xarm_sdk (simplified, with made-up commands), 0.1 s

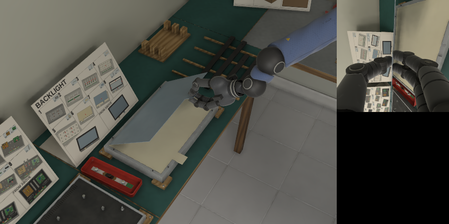R 939 -215 230, 80 1 -59, -59 1 -80, 0, tips 0 -10 176, 15 7 176, -15 7 176. Base. Camera 440 742 1304, 37 -57 -74, -84 -54 0
arm.set_servo_cartesian([939.1, -214.9, 230.3, -126.5, 0.9, -89.9])
arm.set_gripper_position(0)
arm.move_thumb(0.0, -10.0, 175.6)
arm.move_index(15.2, 6.8, 176.4)
arm.move_middle(-15.2, 7.4, 176.3)
base.move(0.0, 0.0, 0.0)

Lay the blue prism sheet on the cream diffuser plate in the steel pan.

arm.set_servo_cartesian([939.0, -215.8, 217.4, -126.4, 1.1, -90.2])
arm.move_thumb(0.0, 19.9, 157.6)
arm.move_index(15.2, -12.9, 166.7)
arm.move_middle(-15.2, -13.1, 166.1)
